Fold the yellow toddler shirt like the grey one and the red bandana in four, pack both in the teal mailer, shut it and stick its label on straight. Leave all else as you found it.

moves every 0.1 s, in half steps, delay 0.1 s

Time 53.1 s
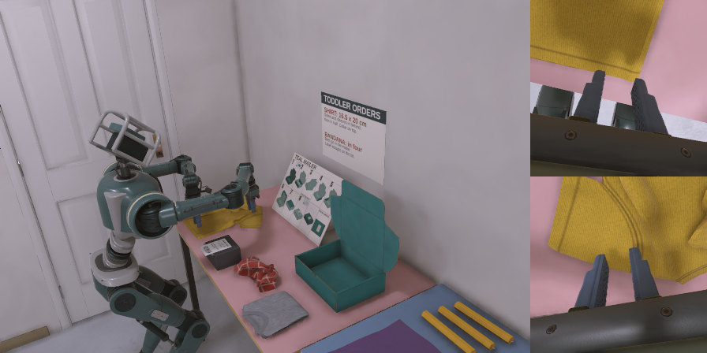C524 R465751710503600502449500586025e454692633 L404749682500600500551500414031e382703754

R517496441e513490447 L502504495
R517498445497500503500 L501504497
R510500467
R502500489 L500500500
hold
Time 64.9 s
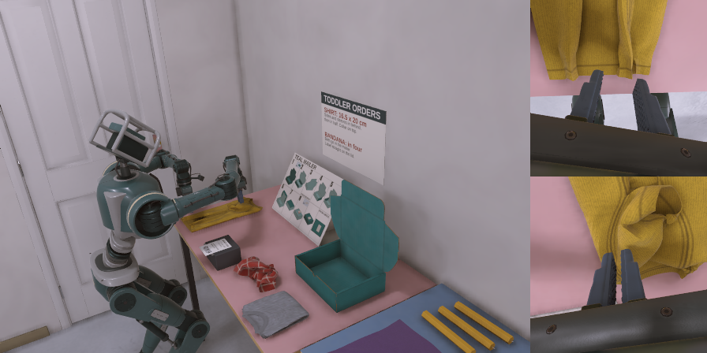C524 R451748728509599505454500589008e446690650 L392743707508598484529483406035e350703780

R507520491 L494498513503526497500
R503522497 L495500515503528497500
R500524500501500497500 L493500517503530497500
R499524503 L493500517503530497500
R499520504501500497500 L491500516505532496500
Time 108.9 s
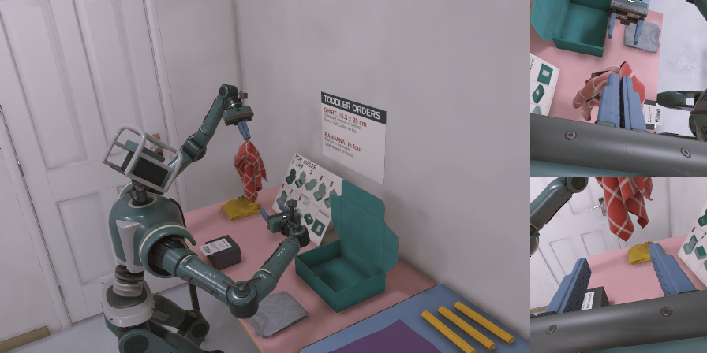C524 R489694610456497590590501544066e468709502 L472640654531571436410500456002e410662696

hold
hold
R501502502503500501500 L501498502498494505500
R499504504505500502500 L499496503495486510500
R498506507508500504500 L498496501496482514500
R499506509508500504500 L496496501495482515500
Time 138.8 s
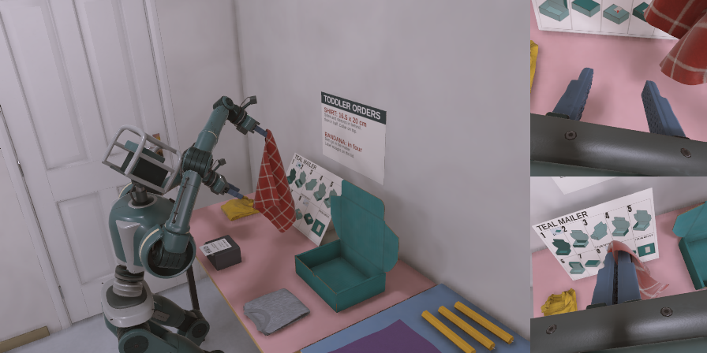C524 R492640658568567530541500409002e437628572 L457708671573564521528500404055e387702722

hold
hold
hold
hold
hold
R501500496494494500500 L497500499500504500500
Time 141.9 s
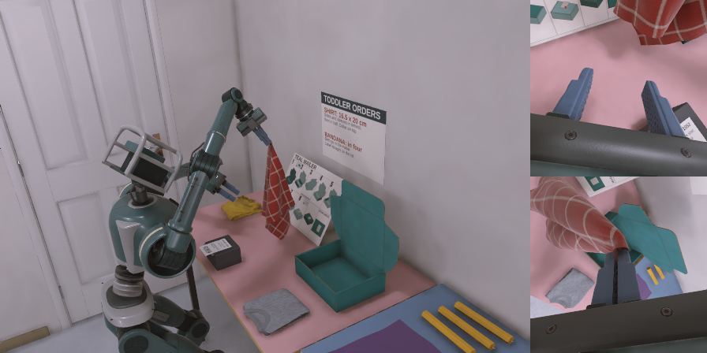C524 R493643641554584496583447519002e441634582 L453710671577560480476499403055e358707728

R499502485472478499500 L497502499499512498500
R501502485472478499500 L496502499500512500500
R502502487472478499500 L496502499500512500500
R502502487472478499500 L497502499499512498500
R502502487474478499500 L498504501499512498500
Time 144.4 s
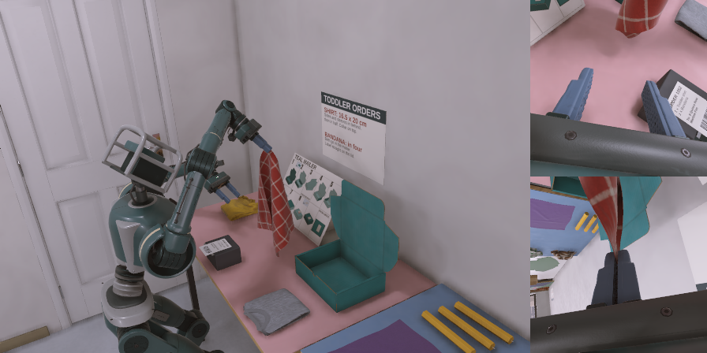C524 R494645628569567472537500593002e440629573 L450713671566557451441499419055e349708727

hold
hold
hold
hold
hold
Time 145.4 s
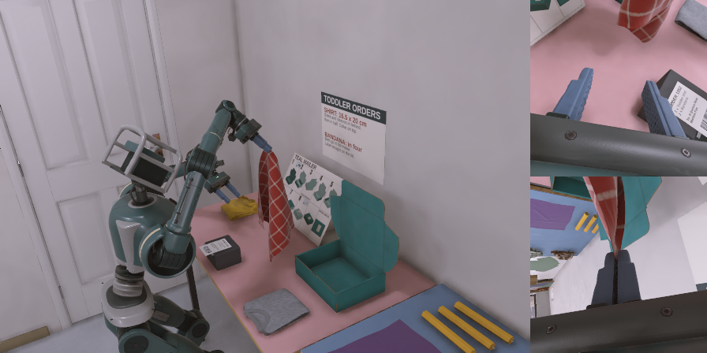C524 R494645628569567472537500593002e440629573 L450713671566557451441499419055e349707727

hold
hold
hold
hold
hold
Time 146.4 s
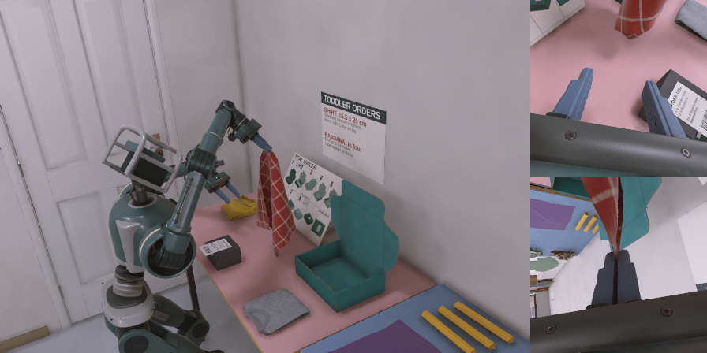C524 R494645628569567472537500593002e440629573 L450713671566557451441499419055e349707727

hold
hold
hold
hold
hold
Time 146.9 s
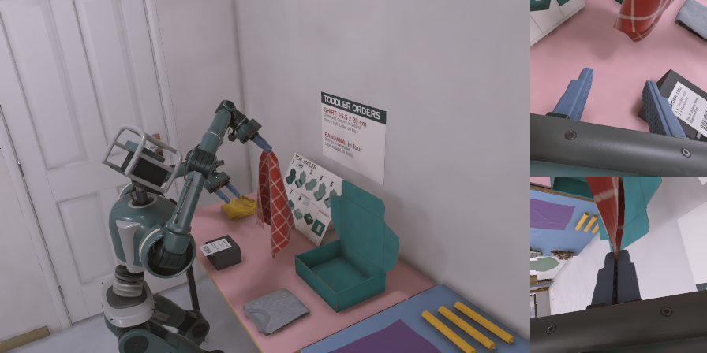C524 R494645628569567472537500593002e440629573 L450713671566557451441499419055e349707727

hold
hold
hold
hold
hold
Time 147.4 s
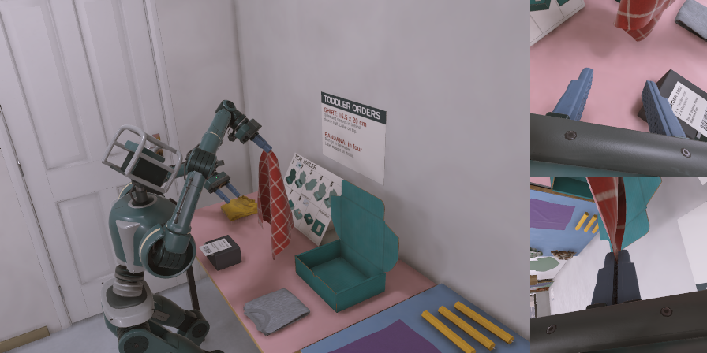C524 R494645628569567472537500593002e440629573 L450713671566557451441499419055e349707727

hold
hold
hold
hold
hold
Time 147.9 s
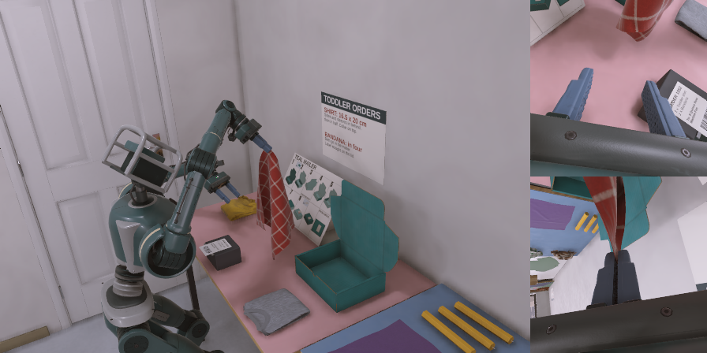C524 R494645628569567472537500593002e440629573 L450713671566557451441499419055e349707727

hold
hold
hold
hold
hold
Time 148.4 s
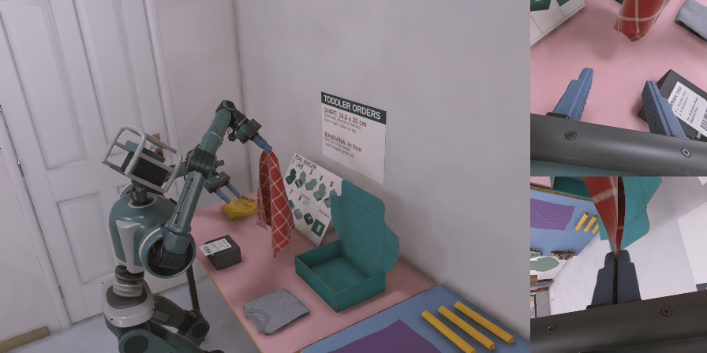C524 R494645628569567472537500593002e440629573 L450713671566557451441499419055e349707727

hold
hold
hold
hold
hold
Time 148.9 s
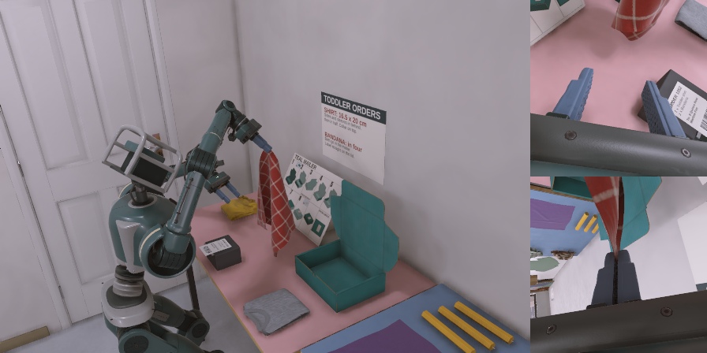C524 R494645628569567472537500593002e440629573 L450713671566557451441499419055e349707727

hold
hold
hold
hold
hold
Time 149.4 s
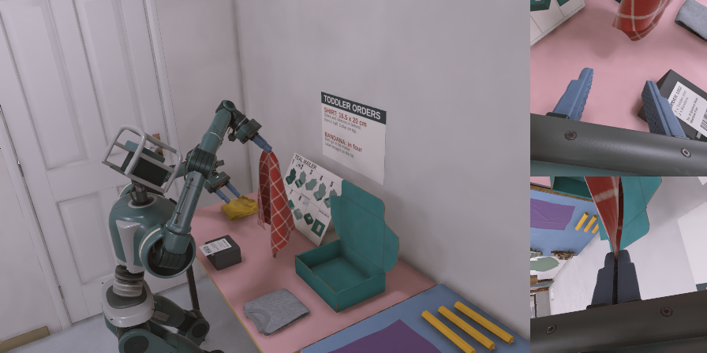C524 R494645628569567472537500593002e440629573 L450713671566557451441499419055e349707727

hold
hold
hold
hold
hold
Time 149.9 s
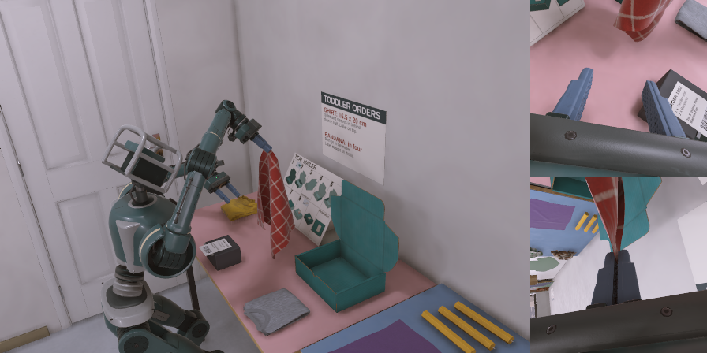C524 R494645628569567472537500593002e440629573 L450713671566557451441499419055e349707727

hold
hold
hold
hold
hold
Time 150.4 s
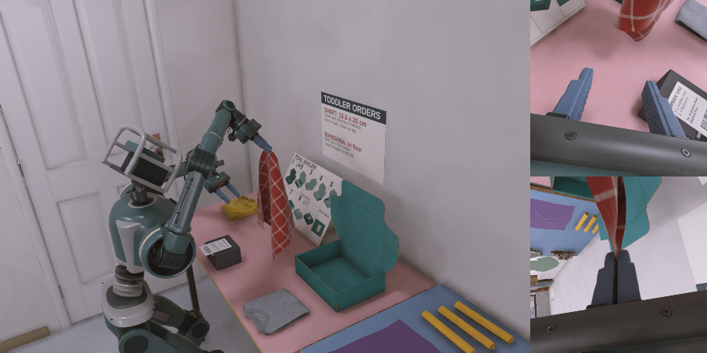C524 R494645628569567472537500593002e440629573 L450713671566557451441499419055e349707727

hold
R500502500
Le496490501
Re501490497 Le494486500
Re502482495 Le494486500
Re504480492 L500502500e493484498
Re506478494 Le493482498
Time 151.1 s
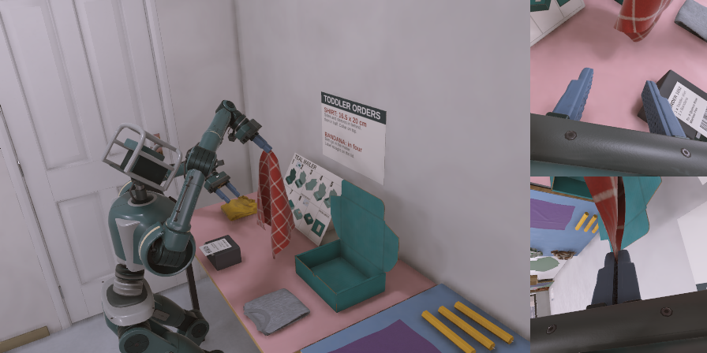C524 R494645628569567472537500593002e440626572 L450713671566557451441499419055e348704727

Re508474493 Le491480499
Re508472493 Le490476497
Re508468493 L500502500e490472497
R500502500e510466492 Le490470497
Re511464494 Le490468497
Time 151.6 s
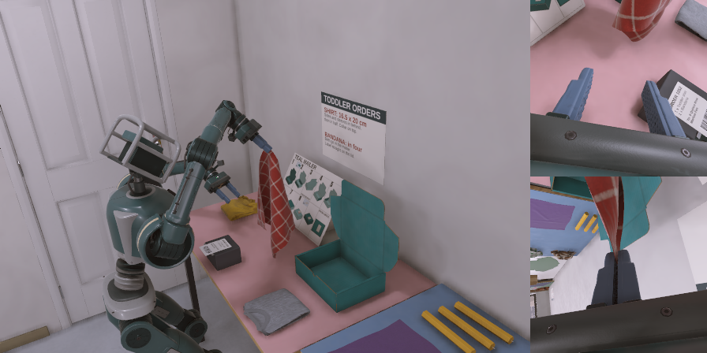C524 R493645628569567472537500593002e442618570 L450713671566557451441499419055e346697726

Re511464494 Le490468497
Re511464496 Le493468498
Re509464497 Le493468498
R501500502e510464499 Le495468498
Re511464500 Le495468498
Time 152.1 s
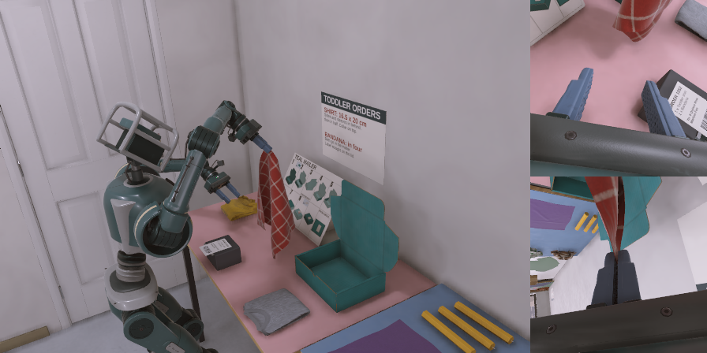C524 R493645628569567472537500593002e445608568 L450713671566557451441499419055e344688726

Re511464500 Le497468497
Re511464500 Le497468497
Re509464501 Le497468497
Re510466503 L500500500e499470496
R500500500e510466503 L500498500e499472496
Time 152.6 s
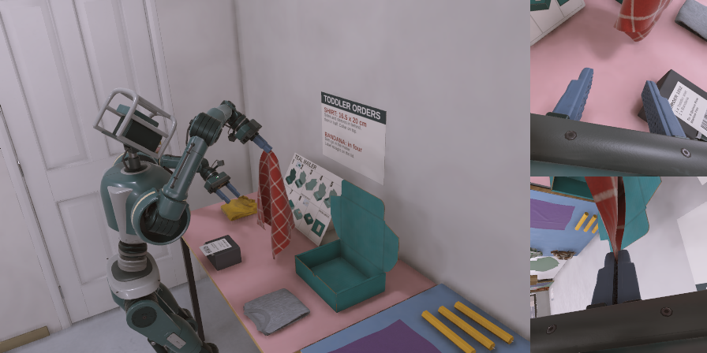C524 R493645628569567472537500593002e448598569 L450713671566557451441499419055e343680725

Re510468503 Le499472496
Re508474504 Le499476498
Re506478504 Le499480498
R501498502e505482502 Le499484498
R500498500e503486503 Le499488498
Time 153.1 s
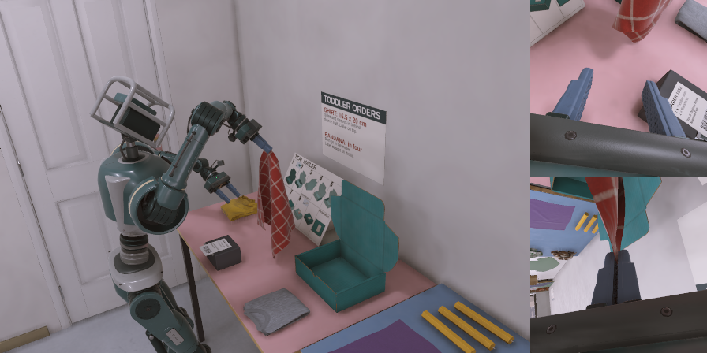C524 R493645628569567472537500593002e450591570 L450713671566557451441499419055e343674724

Re503490501 L501498502
R500498500
hold
hold
hold
R497498503503508503500 L499500496502494499500
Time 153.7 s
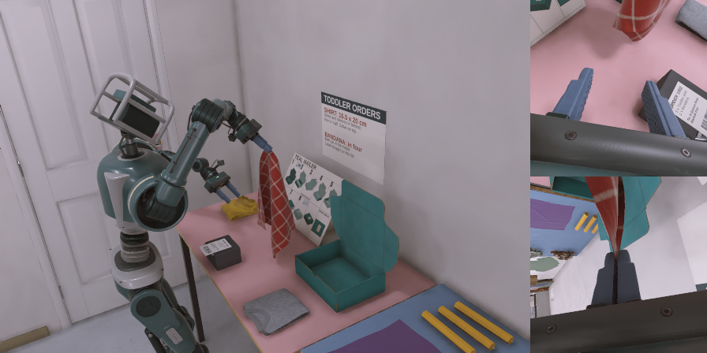C524 R493645628569567472537500593002e450590570 L450713671566557451441499419055e344673724

R494500506506518504500 L499500490501488497500
R492500507508522506500 L498502488499484498500
R493500509508522506500 L500502487499482498500
R491500510508524506500 L499500485499482496500
R491500510509526507500 L498500484499482496500
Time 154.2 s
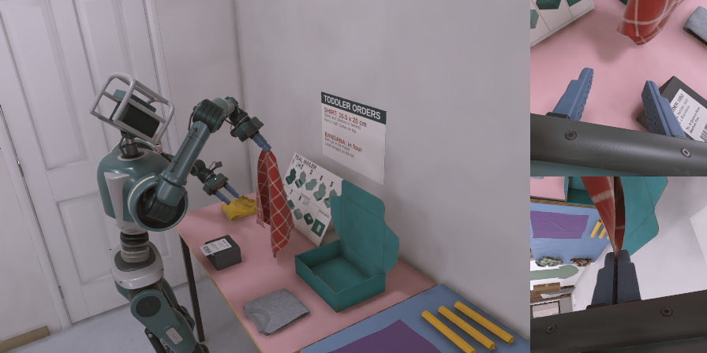C524 R492645630560572466553496585002e450592576 L450713668573556460452501412055e342675723

R491500510511526507500 L499502485501480496500
R491502510511528507500 L501502485501478496500
R489500510510530509500 L500502483499478496500
R489500510512530509500 L498502484499478498500
R489502510512530509500 L498502484499478498500
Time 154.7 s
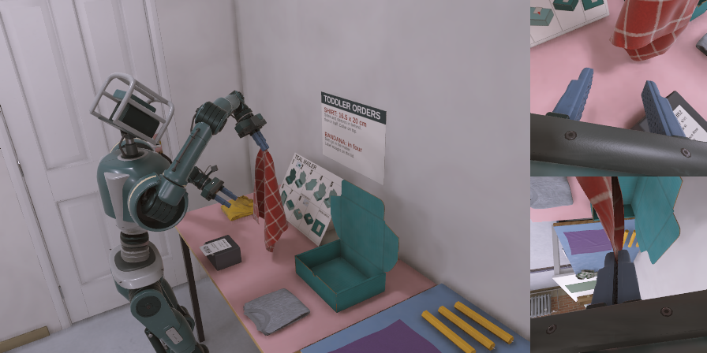C524 R489645633544580459574494567002e451596582 L450714664581553475470501405055e342686718

R491500510512530509500 L500502483501476496500
R491500510511530507500e500510519 L500502483501476496500
R489500510511530507500e500508517 L499500485501478496500
R489500510512530509500 L499502485501478496500
R491502510512530509500 L500502483499478496500
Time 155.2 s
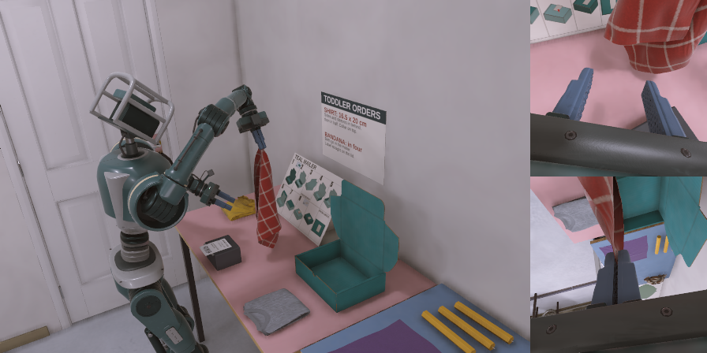C524 R486645635528586457589493545002e451599586 L449714660586551492489502401055e344699711

R493500509509528507500 L500500483499480496500
R491500510509526507500 L499502485499480498500
R491500510509524507500 L499504485499482498500
R492502507508524506500 L500502487501482497500
R492502507508522506500 L500502487501484497500
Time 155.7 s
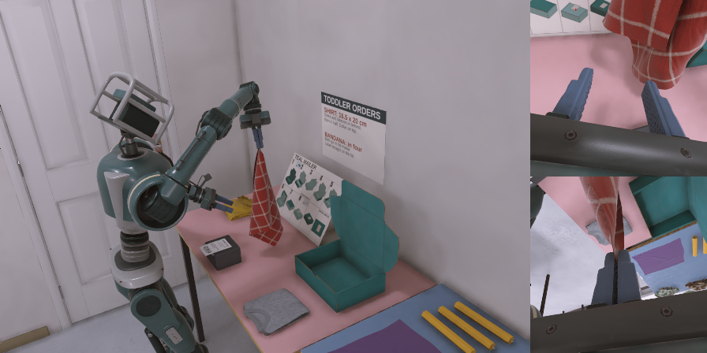C524 R484645638509592461598498518002e453603589 L449715655587548510511501401055e347714695

R494500506508518506500 L499502490499486498500
R498500505505512502500 L498500494499492498500
R499500503 L499500498
hold
hold
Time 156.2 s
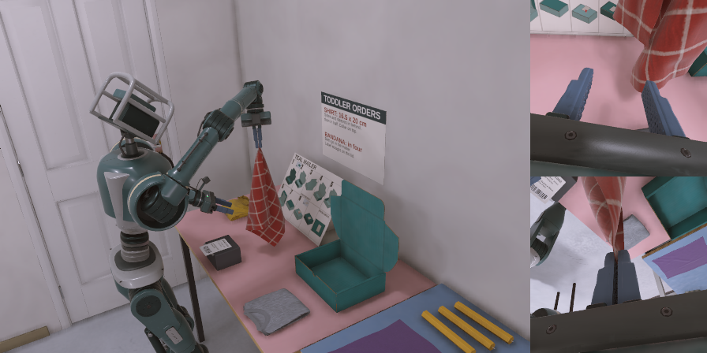C524 R482645639502593464600500506002e454604589 L449715653587547517519501402055e348717690

hold
hold
hold
hold
hold
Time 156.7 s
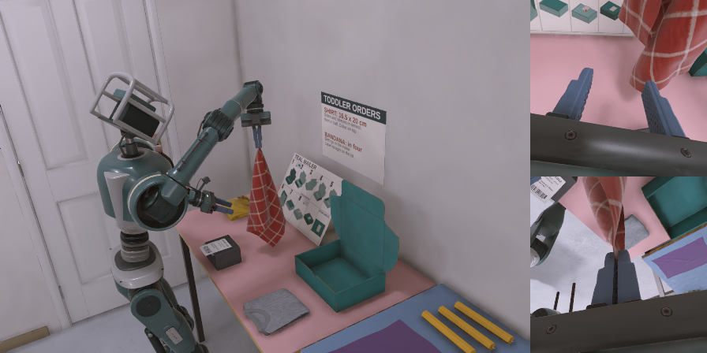C524 R482645639503593464600500507002e454604589 L449715653587547517519501402055e348717690

hold
hold
hold
hold
hold
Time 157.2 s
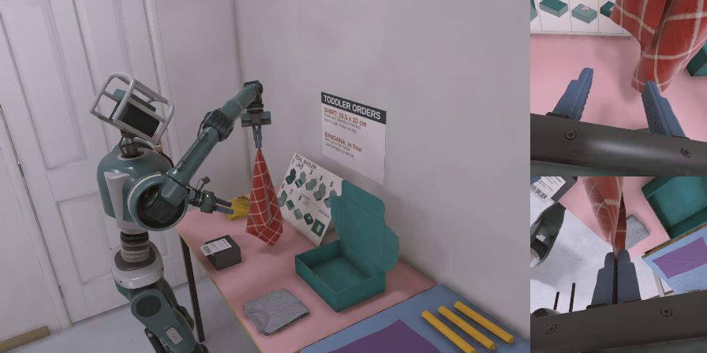C524 R482645639503593464600500507002e454604589 L449715653587547517519501402055e348717690

hold
hold
hold
hold
hold
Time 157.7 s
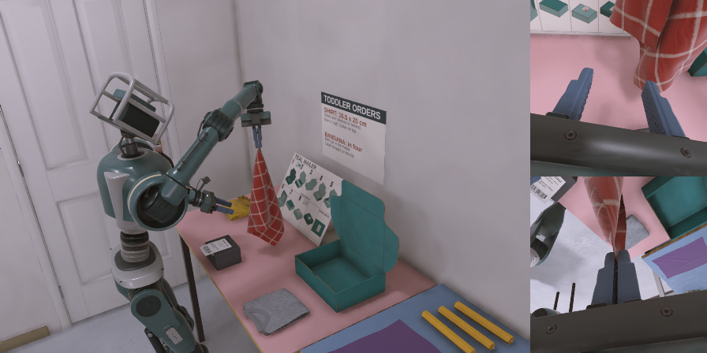C524 R482645639503593464600500507002e454604589 L449715653587547517519501402055e348717690

hold
hold
hold
hold
hold
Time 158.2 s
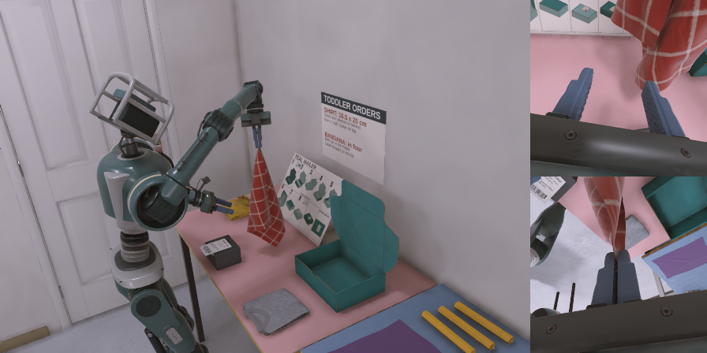C524 R482645639503593464600500507002e454604589 L449715653587547517519501402055e348717690

hold
hold
hold
hold
hold
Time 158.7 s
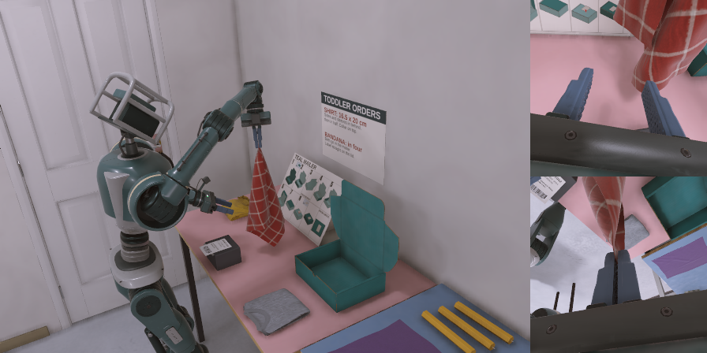C524 R482645639503593464600500507002e454604589 L449715653587547517519501402055e348717690

hold
hold
hold
hold
hold
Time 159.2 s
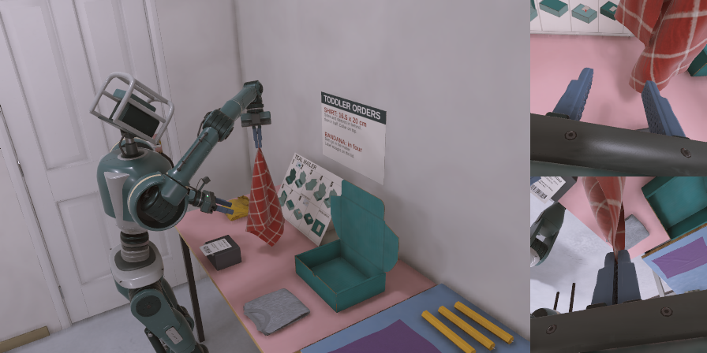C524 R482645639503593464600500507002e454604589 L449715653587547517519501402055e348717690

hold
hold
L500500500500500500497
L502500499501496496500
L504500501502492493497
L508498499503488490500
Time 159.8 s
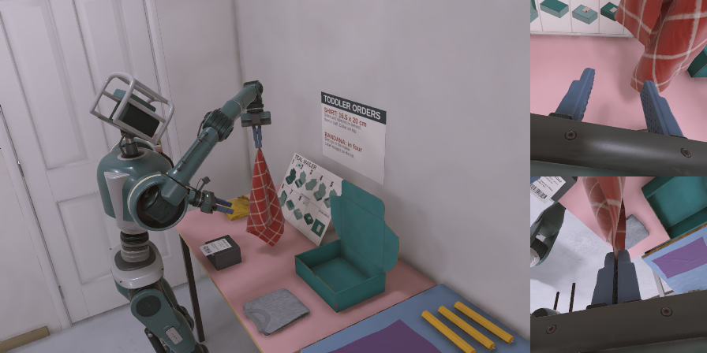C524 R482645639503593464600500507002e454604589 L449715653587545519521500402049e348718688

L510498499504488488496
L514500497504486488500
L518500496504486488496
L523498494504486486500
L526500495504486486496e521512469
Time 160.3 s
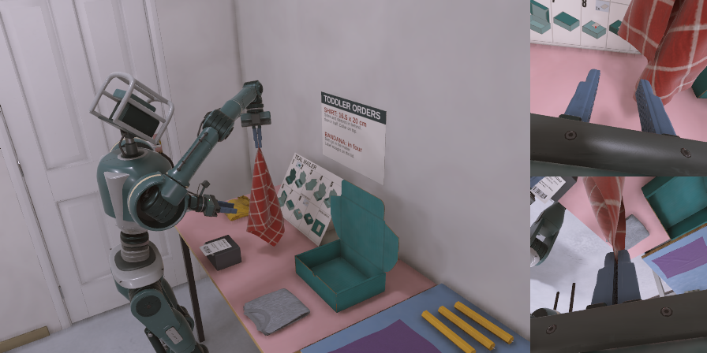C524 R482645639503593464600500507002e454604589 L452715653588536530532501405041e349722681

L527500497504486488500
L528500494504486488497
L532500493504486488500
L533500492505486490500
L535502490505488490500
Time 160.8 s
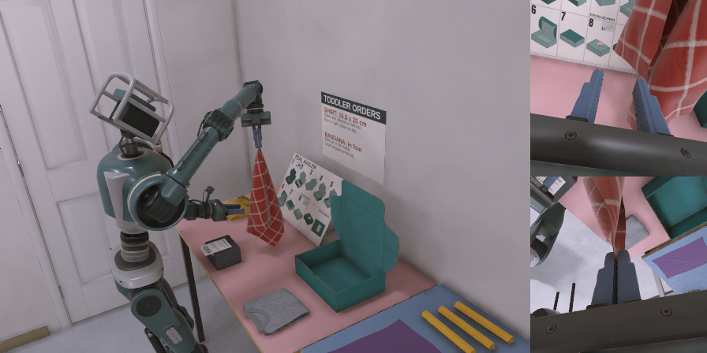C524 R482645639503593464600500507002e454604589 L460715651587523543545500411034e356725671

L533502491504490492500
L520500495
L506500498502498499497
hold
hold
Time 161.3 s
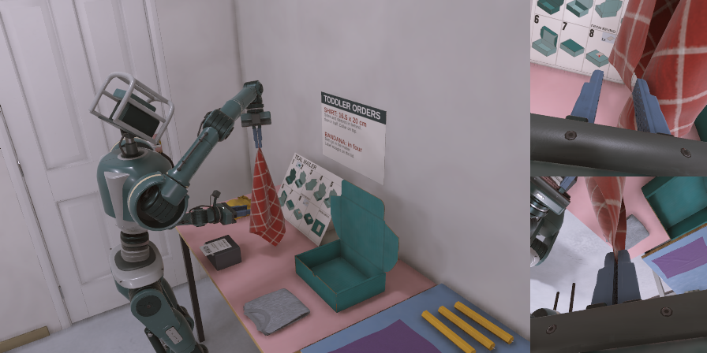C524 R482645639503593464600500507002e454604589 L467715650584517551552501414031e362727665

hold
hold
hold
hold
hold
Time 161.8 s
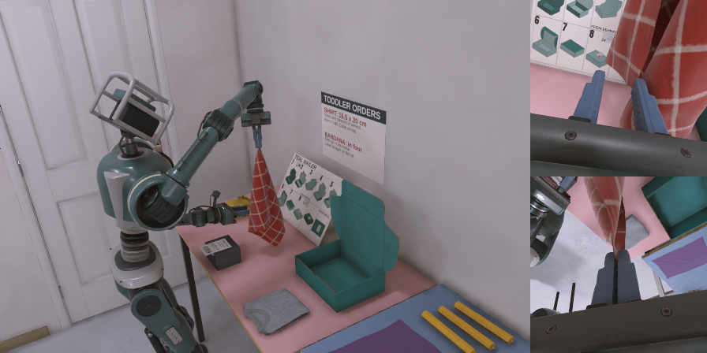C524 R482645639503593464600500507002e454604589 L467715649584517551551501414031e362727665

hold
hold
hold
hold
hold
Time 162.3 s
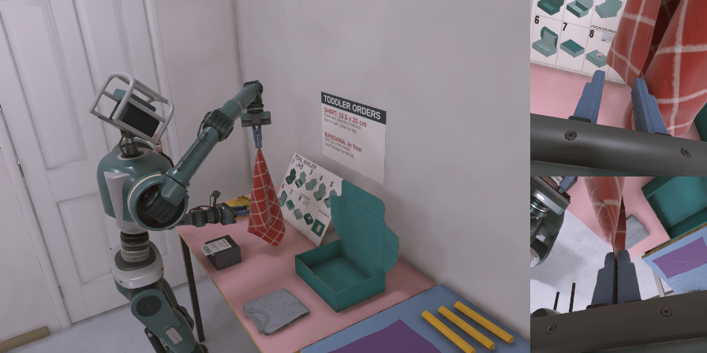C524 R482645639503593464600500507002e454604589 L467715649584517551551501414031e362727665

hold
hold
hold
hold
hold
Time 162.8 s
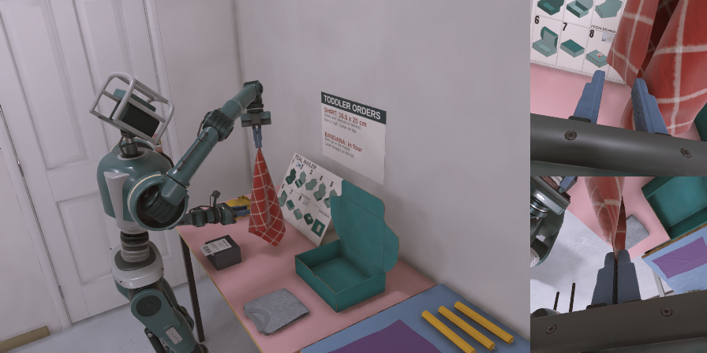C524 R482645639503593464600500507002e454604589 L466715649584517551551501414031e362727665

hold
hold
hold
hold
L500486500
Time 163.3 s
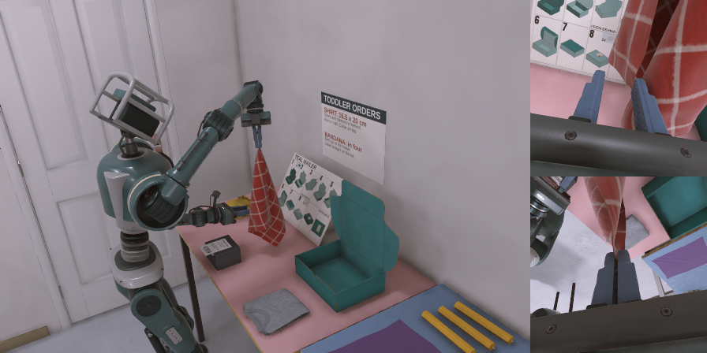C524 R482645639503593464600500507002e454604589 L467715649584517551551501414031e362727665

L500474500497498499500
L501466502
L501462502e518498498
L501458502500498500500e522498496
L503458501e523500492
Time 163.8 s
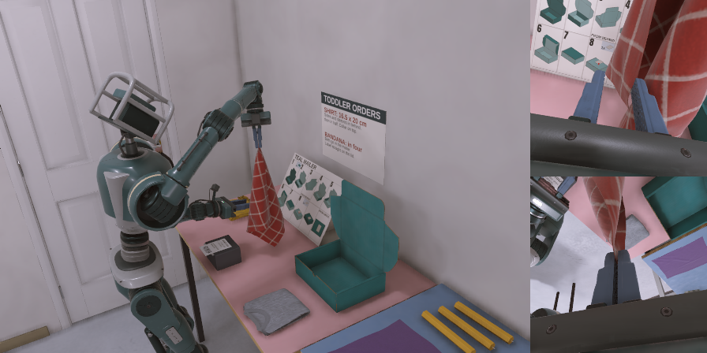C524 R482645639503593464600500507002e454604589 L467706650584518552552499415031e366727664

L505454502e526498489
L508452504e528496490
L510450505e533494491
L515454507e538494493
L519464510
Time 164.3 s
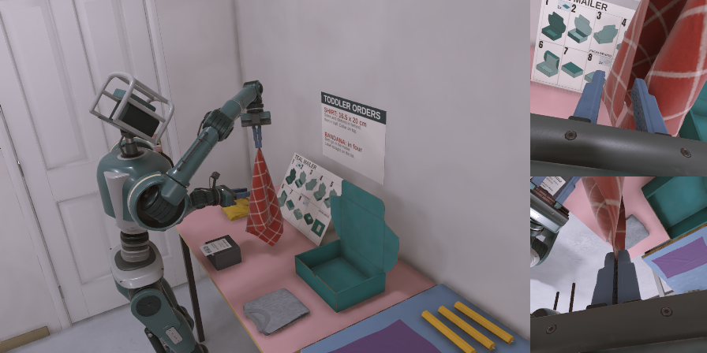C524 R482645639503593464600500507002e454604589 L469693651584518552553499415031e374726661

L521474512
L526484514
L529490515
L529494517
L529496515
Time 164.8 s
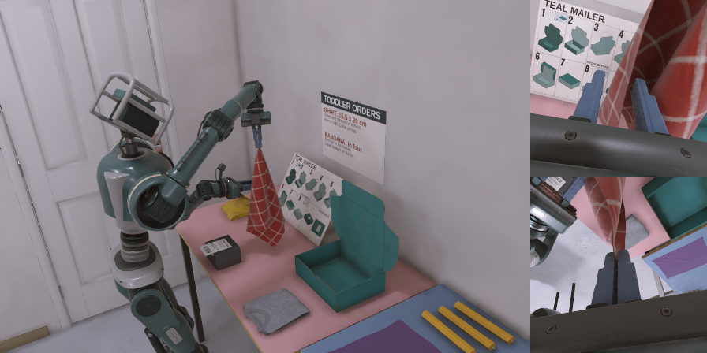C524 R482645639503593464600500507002e454604589 L475688655584518552553499415031e380724661

L519498510
hold
hold
hold
hold
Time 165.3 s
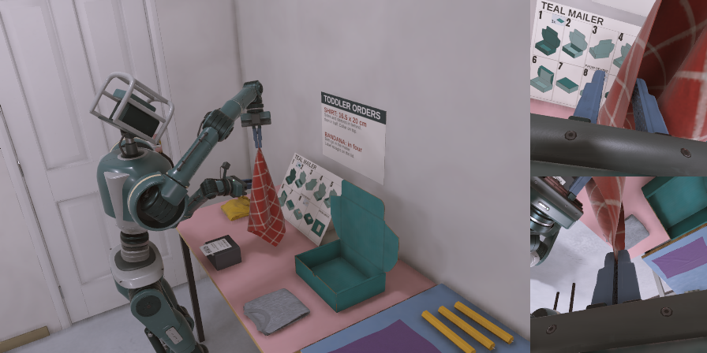C524 R482645639503593464600500507002e454604589 L479688656584518552553499415031e382723662

hold
hold
hold
hold
hold
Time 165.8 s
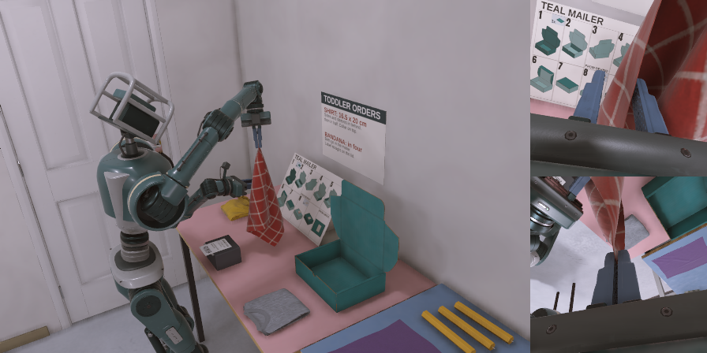C524 R482645639503593464600500507002e454604589 L479688656584518552553499415031e382723662

hold
L498512501
L496524499
L496532499
L496534499e482504509
L495538498502498499500e480504509
